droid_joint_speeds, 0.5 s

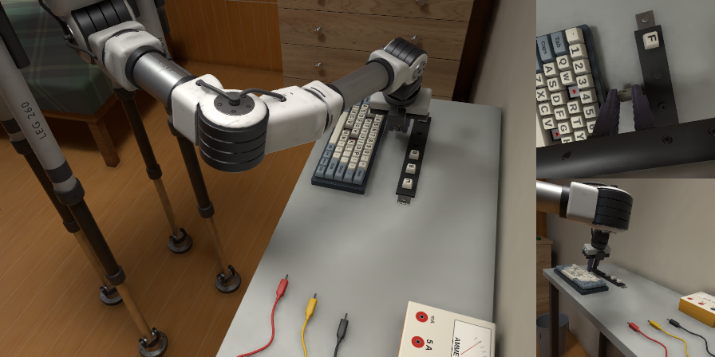R joints 8 84 -98 98 -86 62 -28, 595 419 33, -16 36 -92, 91 42 0, 17. Torso joints 629. Base. Camera 1001 -298 662, -56 46 -69, 70 71 -9

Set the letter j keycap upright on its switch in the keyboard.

[-0.78, 0.34, -0.33, -0.48, 0.00, 0.80, 0.33, 0.91, 0.000, 0.000, 0.000, 0.000]
